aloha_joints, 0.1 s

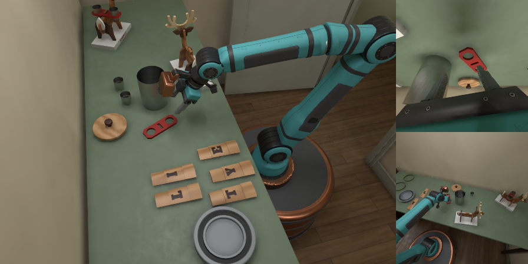R joints 12 -27 128 -4 46 -11, 487 -105 92, 51 -17 -84, 3 98 -18, 68. Camera 628 664 894, -18 -60 -78, -96 29 0
[0.214, -0.469, 2.233, -0.075, 0.809, -0.195, 0.62]

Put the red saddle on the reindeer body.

[0.253, -0.381, 2.176, 0.124, 0.914, -0.512, 0.62]
